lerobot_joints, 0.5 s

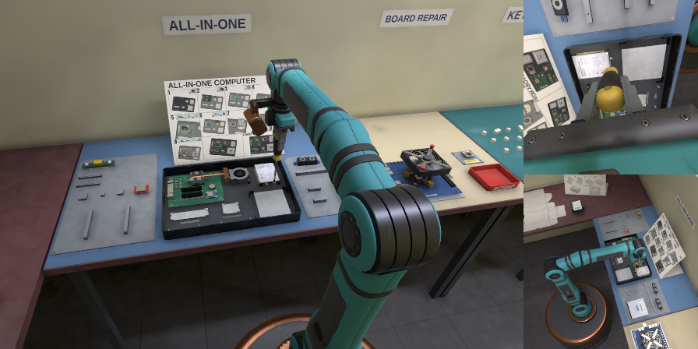R joints -9 -9 104 0 85 -95, 559 78 180, 0 0 -100, -97 -25 0, 31. Camera -293 213 786, 75 -8 -65, -7 -100 3
{"j1.pos": -8.9, "j2.pos": -8.9, "j3.pos": 104.2, "j4.pos": 0.1, "j5.pos": 84.8, "j6.pos": -95.5, "grip.pos": 28}

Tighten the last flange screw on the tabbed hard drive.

{"j1.pos": -9.3, "j2.pos": -9.4, "j3.pos": 104.8, "j4.pos": 0.1, "j5.pos": 84.6, "j6.pos": -23.3, "grip.pos": 19}
